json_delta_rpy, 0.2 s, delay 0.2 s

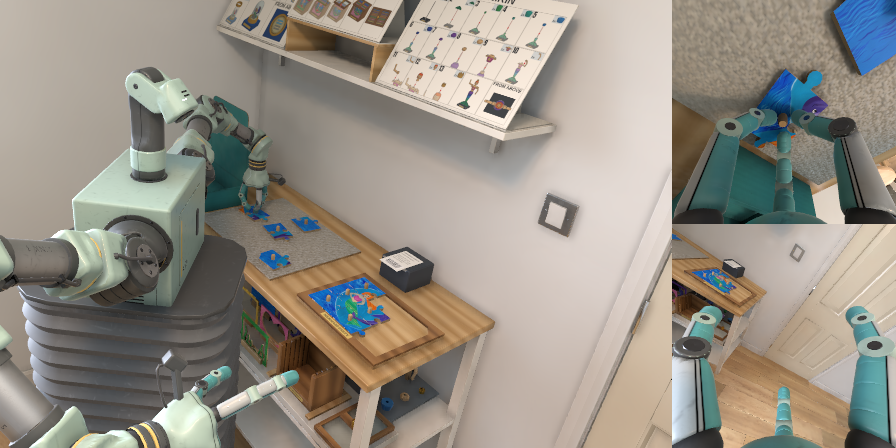R 303 -435 1145, 69 70 -19, 71 -70 2, 142, tips 0 -82 147, 71 41 147, -71 41 147. L 133 779 858, 0 0 -100, 40 -92 0, 22, tips 0 19 147, 16 -9 147, -17 -10 146. Base. Camera 350 -993 1710, 4 90 -44, 99 2 12

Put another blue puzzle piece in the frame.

{"left": {"grip": 0.04, "thumb": {"thumb_x": 0.0, "thumb_y": -3.2, "thumb_z": 0.0}, "index": {"index_x": -3.3, "index_y": 1.6, "index_z": 0.0}, "middle": {"middle_x": 2.2, "middle_y": 2.2, "middle_z": 0.1}}}
